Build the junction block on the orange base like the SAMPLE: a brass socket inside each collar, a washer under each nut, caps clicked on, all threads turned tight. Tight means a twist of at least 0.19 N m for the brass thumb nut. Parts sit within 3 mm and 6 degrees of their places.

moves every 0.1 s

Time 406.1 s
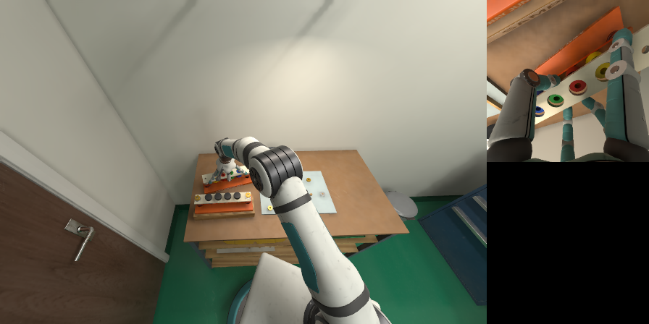C549 R475700402496598517471482594050t500466646i600466640m519527646r481527646l399466639e517582315

R500499501493500498500
R500500501491500498500
R500500500490500497500
R501500499492500498500
R501500498495500499500
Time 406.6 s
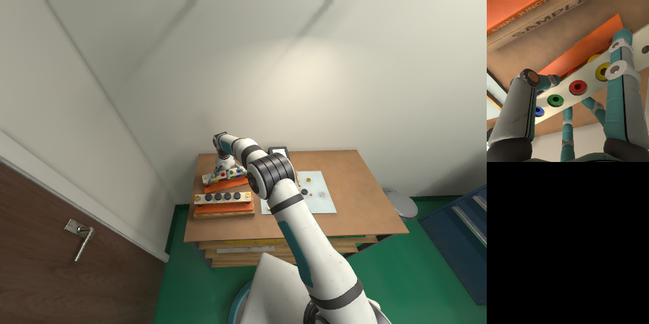C549 R475700403500600502471498596050t500466646i600466640m519527646r481527646l399466639e516593319

R501500498
R501501498
R501500498500500500500
hold
hold
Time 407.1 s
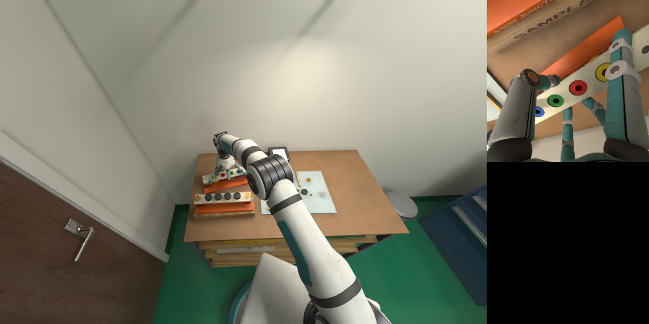C549 R475701402501600500471501596050t500466646i600466640m519527646r481527646l399466639e516594320

R500501499
R500503499t500518492m498486495r504485494
R501505498499500500500
R501505498
R501505499
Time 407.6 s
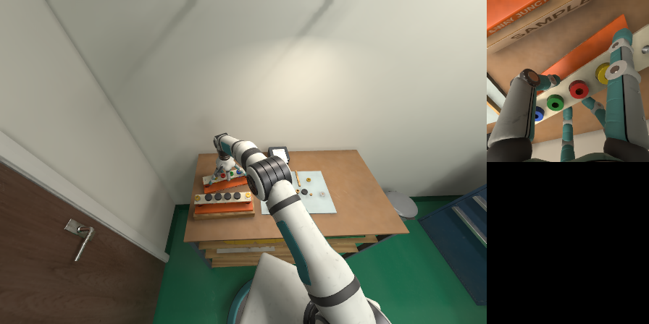C549 R475704402501600499471502596050t500466646i600466640m520527646r481526646l399466639e516597320

R500503499
hold
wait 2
Rt500509497i501500499m499493498r502492498l500501500
Rt500499500i501500500m500499500r500499500l499500500
Rm500501500r500501500
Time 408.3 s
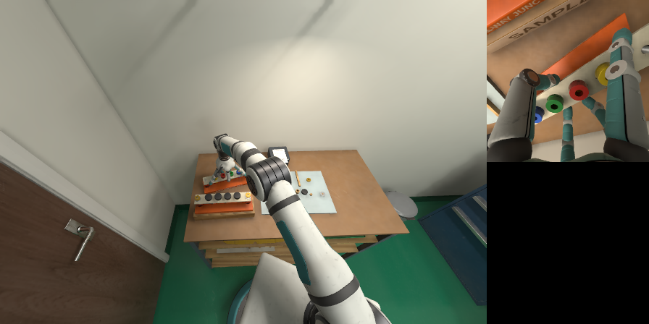C549 R475705403501600499471501596052t500465647i600466640m520528646r480527646l399466639e516598321

Rm501501500r499501500
Rt500500499i501500499l501501501
R501498499t500499500i503500498m501500500r499500500
R501496499t500495500i501500500m504503500r496504500l499500499
R501495498t500491500i506499496m507508500r493508499l494499495
R501493498i507499494m505507500r494508500l492498494
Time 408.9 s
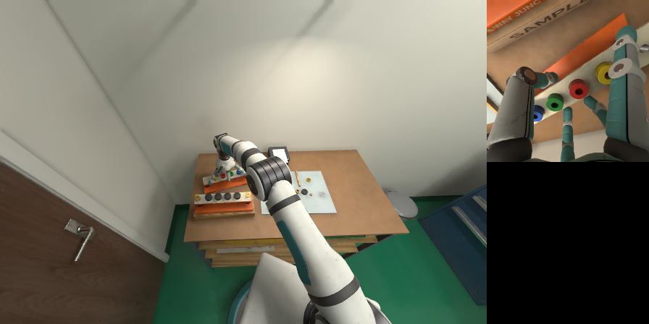C549 R475704403501600499471501596060t500461646i602465638m522530646r478530647l399466639e516597320

R500491498i508498493r497505500l491498493
R500486499i507498494l494498495
R500483499500500499500i507498494l496499496
R501484498i506498495
R501489498
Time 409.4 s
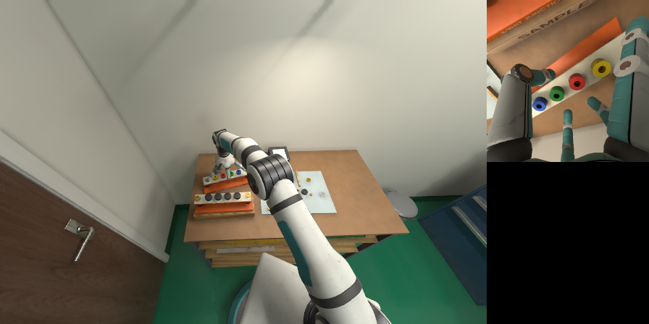C549 R475697403502600499471502596073t500455646i611463631m526536646r474536646l390464632e516593319

Rl496499496
R501498499l496499496
Ri502500498
hold
Rm500501501
Rt500494502m504506502r496505502
Rt500479504i503499497m512517504r487517504
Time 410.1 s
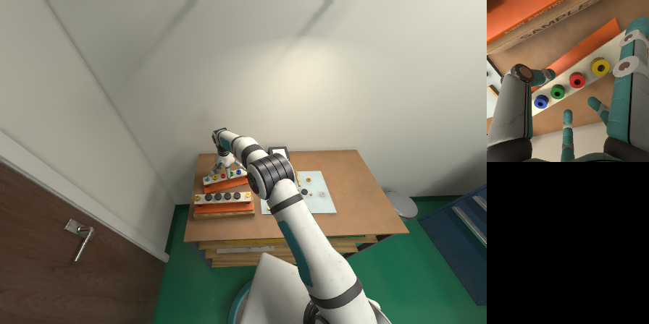C549 R475696403502600499471502596076t500454647i611464631m527538647r473537647l390464632e516593319

Rt500468503m521528502r481525503
Rt500464498m521529498r480527499
Rm515521496r485522496
Rt500487497
Rr496506498
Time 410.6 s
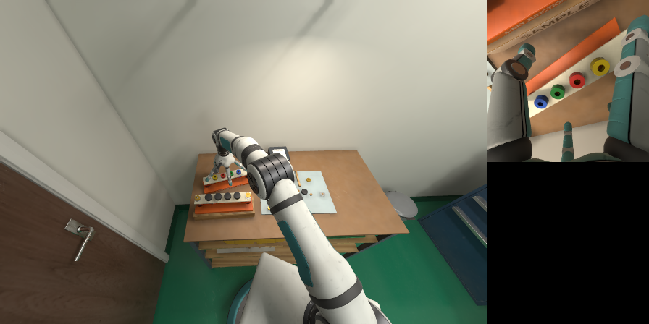C549 R475696403502600499471502596158t500412647i612464630m552572647r449571647l390464632e516593319

hold
hold
R503492497t500505500i501500499m499498500r501499500l497499497
R506483496t500509500m497496500r503496500
R513472492t500511500m495493500r505493500
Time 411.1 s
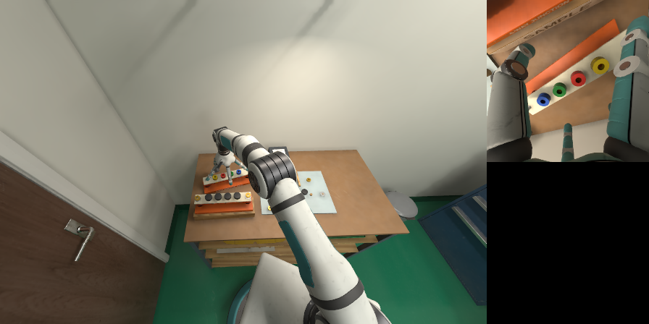C549 R476694402502600499471502596158t500413647i611464631m552572647r448572647l390464632e517590318

R521465488t500510500i502499498m495492500r506492500
R530468484500499501500t500507500m494492500r506492500
R537477480500498501500t500506500m494492500r506492500
R542488478500498500500t500504500m494491500r506491500
R544496477500498499500t500505500m494491500r506491500
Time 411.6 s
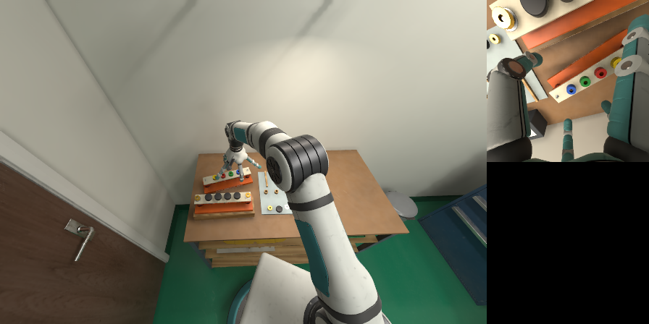C549 R493680394500600499469501595127t500428647i612464630m542558647r458558647l390464632e527569310

R544499477500497500500t500506500m494491500r506491500
R545499477500497500500t500507500m493491500r506491500
R545499476500497500500t500507500m493491500r506491500
R544499476500496500500t500507500m493491500r507491500
R544500477500496500500t500508500m493491500r507491500
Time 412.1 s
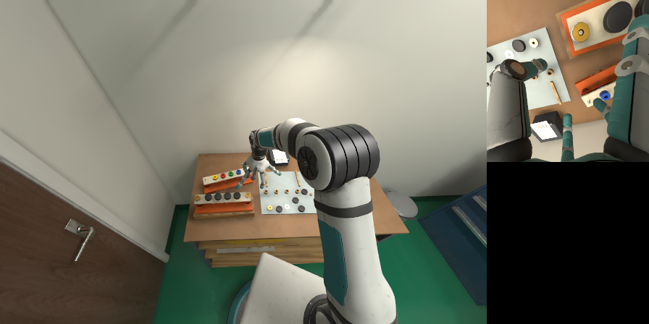C549 R517680381500600500463500593099t500438647i612464630m532544647r467545647l390464632e538556302

R544504477500497500500t500508499m493491499r507491499
R545512477500497499500t500508499m493490495r507490495
R545520477500497499500t500509500m493490491r507490491
R544528477500498500500t500510500m494491488r506491489
R543533477500498500500t500510497m494492490r506492490
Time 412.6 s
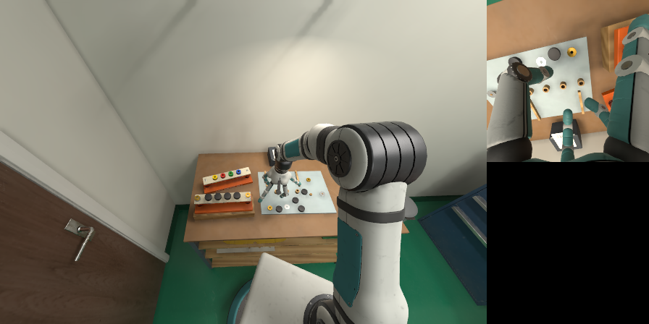C549 R539687371500600500458500591068t500450647i612464630m522531640r478531640l390464632e548552300

R538535479t500511493m498497494r503497494
R532535483500499500500t500511490m498496498r503497497
R524535487t500511489m498497499r502497499
R516535490t500510493m498497500
R508532495t500503500i499500500m498498499r501497499l498499498
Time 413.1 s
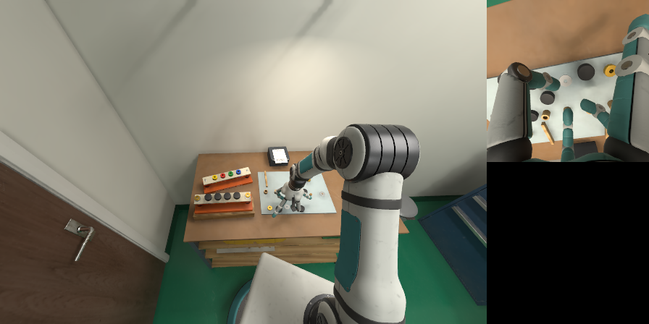C549 R557709362499600500456500590043t500469634i612464630m517523632r483524632l390464632e555560308

R503528498t500496502i501500499m499500500r500499500
R501520498t500498498
R500512499t500503497
R500505499t500503497i502499498m499498499r502498499
Rt500506497i499500501m497495497r504495497l501501501
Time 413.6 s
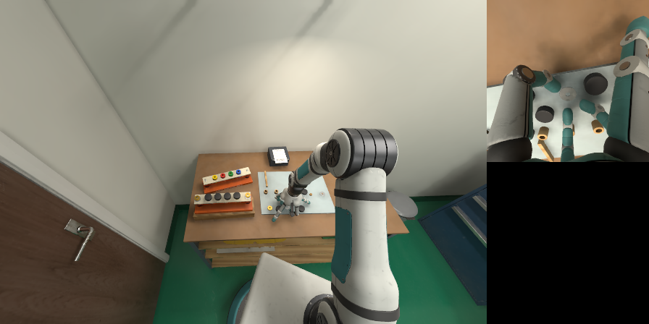C549 R557719361500600500456500590041t500470632i611464631m516523632r483522632l389464631e556566314

Rt500501500i502499498m501500500r500500501l498500498
Rt500501501r499502501l497499497
Rm502503502
R501502499
R501505499500499500500
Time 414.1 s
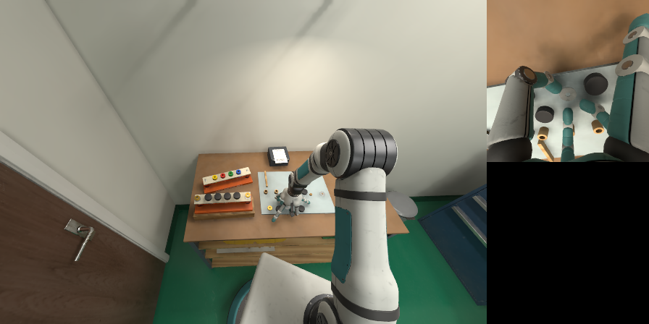C549 R558720361500600500456500590039t500472633i613463629m516522632r484522632l389464631e556567314

R501506499l497499497
R500505499
hold
hold
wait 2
Rt500503500m498497500r502498500l499500499
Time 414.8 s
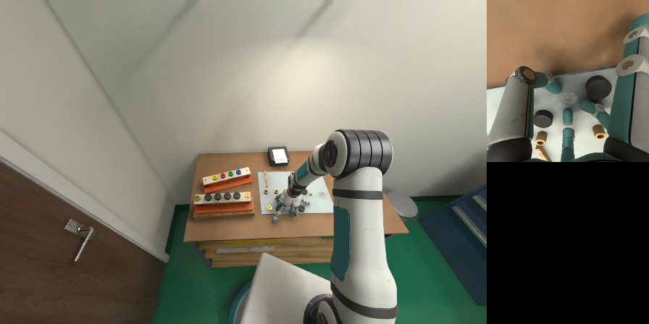C549 R557722361500600500455500589039t500472632i613463629m516523632r484523632l388464630e556568315

Rt500505500m497496500r503496500
hold
Rt500504500m497496500r502496500
Rt500504500m497496500r502496500
Rt500504500m497496500r503496500
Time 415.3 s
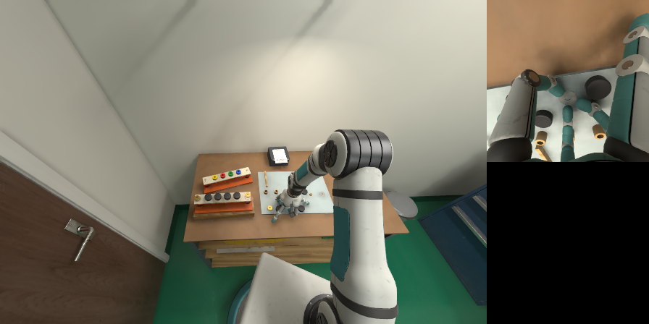C549 R557722361500600500455500589026t500479632i613463629m512517632r487517632l390464631e556568315

Rt500504500m497496500r503496500
Rt500504500m497496500r503496500
Rt500501499i499500500m499499499r501499499
Rt500503497i497501503m498497497r502498497l501500501
R501498499i494502505l504501503
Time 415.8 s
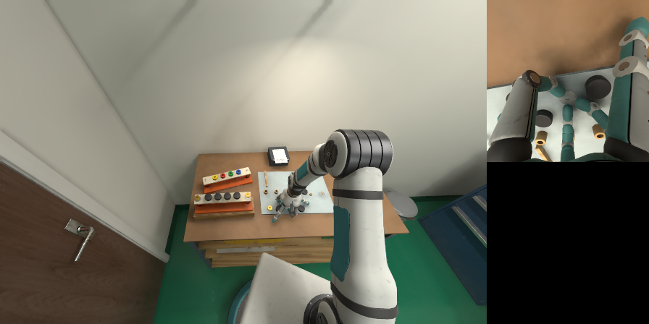C549 R557722361500600500455500589024t500480633i609464632m512516633r488516633l390464632e556568315

R501491499i494502505l506502505
R498480501i495502504m498498498l505502504
R493469505i494502505l506502505
R486462512500501500500
R478460519
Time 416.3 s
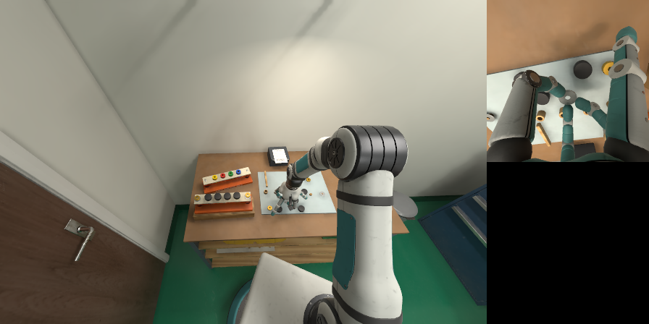C549 R553708366500600500456500590024t500480633i602467639m512516633r488516632l398467639e554561309

R471460526500501500500i499500500r501498499l501500500
R465461531500502500500
R462461534500502500500
R462460535500502500500
R462463535500502501500
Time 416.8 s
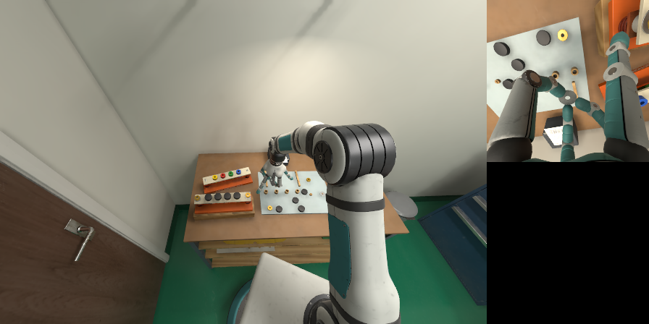C549 R533686384501600500459500591024t500480633i597468642m512516633r488516633l403468642e545558306

R462469534500502501500
R461479534500502500500
R461491535501502500500
R463504533501502501500
R467514530
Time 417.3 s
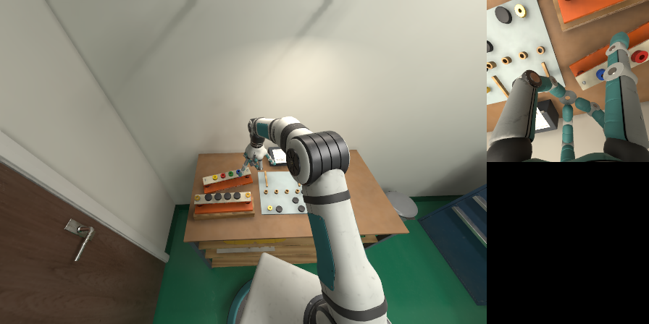C549 R512681403500600500463500593024t500480633i597468642m512516633r488516633l403468642e536569314

R473522524
R481528517501501500500
R489530509
R495529503
R499523500
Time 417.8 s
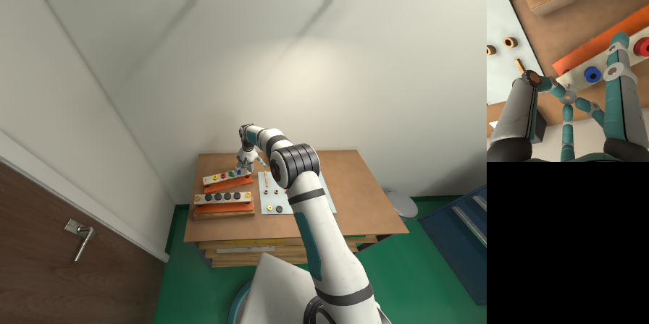C549 R504695410500600500464500593024t500480632i597468642m512516633r488516633l403468642e530586322

R500515499
R501507499
R501503498
hold
hold
hold
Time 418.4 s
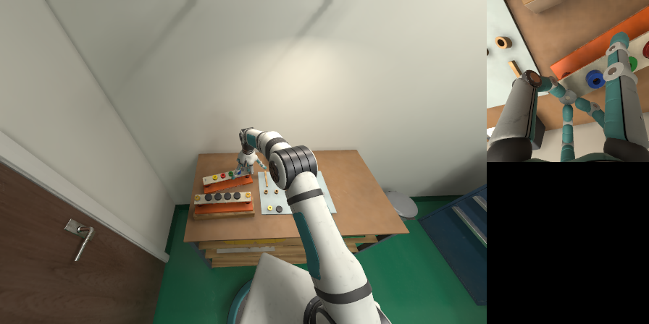C549 R504700410500600500463500593024t500480632i597468642m512516633r488516633l403468642e530589323

hold
R500502499
R500505499
R500506499
R500505499
R501504498
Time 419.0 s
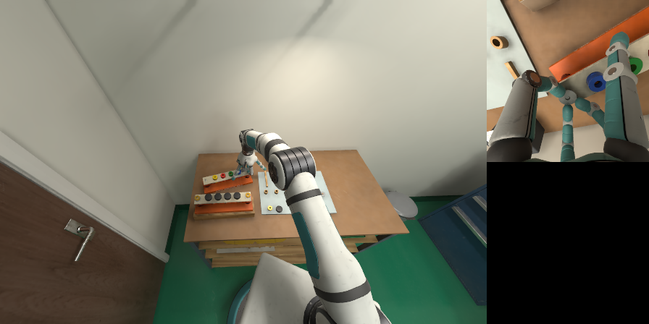C549 R504703410500600500463500593024t500480632i597468642m512516633r488516633l403468642e530591324

R501504498
R501504498
R500503499
R500501499
hold
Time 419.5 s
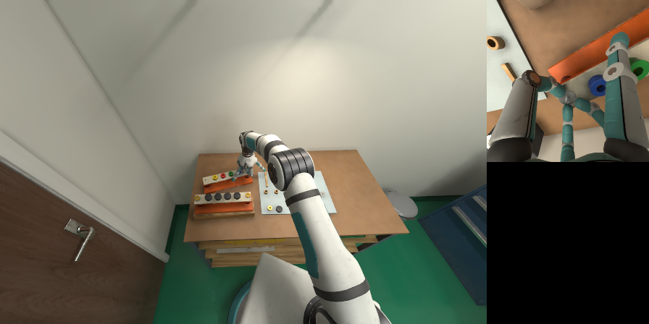C549 R504705410500600500463500593024t500480632i597468642m512516633r488516633l403468642e530592324

hold
Rt500501499i503499498m499499499r501499499l497499498
R501498498t500499500i501500500m500499500r500499500l499500500
Rm500501500r500501500
Rt500499500m501501500r499501500
Rt500499500m501502500r499502500
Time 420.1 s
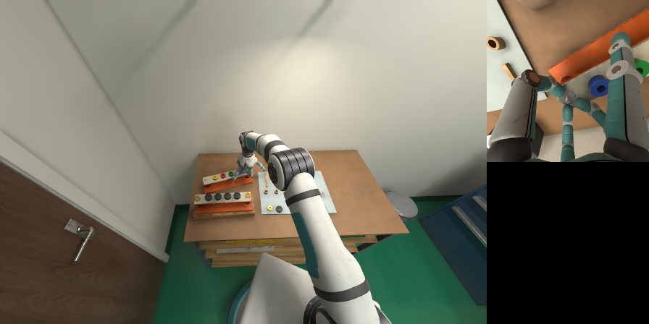C549 R504705410500600500463500593025t500479632i597468642m512517633r488517633l403468642e530592324

R500498499t500496500i507498495m503504500r497504500l493498495
Rt500493500i509497493m504506500r496506500l491497493
R501498499i508497494l492497494
R501497499i508497493r498503500l492497493
R501494499i507498494l493498494
